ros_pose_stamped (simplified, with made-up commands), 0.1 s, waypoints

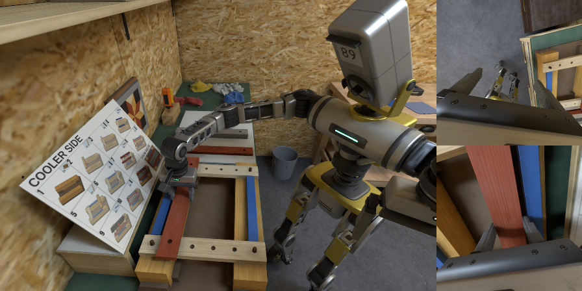R 579 -228 145, 0 0 -100, 81 -59 0, 54. L 388 264 389, 0 0 -100, 46 -89 0, 110. Base. Camera 729 268 737, -41 -69 -60, -85 52 -1
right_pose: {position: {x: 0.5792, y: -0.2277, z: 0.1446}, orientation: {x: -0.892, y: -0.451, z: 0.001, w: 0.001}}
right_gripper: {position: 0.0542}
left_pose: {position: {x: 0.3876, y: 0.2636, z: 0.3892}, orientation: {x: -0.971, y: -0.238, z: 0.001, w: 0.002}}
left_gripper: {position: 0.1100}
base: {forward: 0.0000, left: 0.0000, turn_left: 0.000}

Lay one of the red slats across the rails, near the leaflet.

right_pose: {position: {x: 0.5788, y: -0.2278, z: 0.1410}, orientation: {x: -0.892, y: -0.451, z: 0.001, w: 0.001}}
right_gripper: {position: 0.0397}
left_pose: {position: {x: 0.3872, y: 0.2634, z: 0.3890}, orientation: {x: -0.971, y: -0.238, z: 0.001, w: 0.002}}
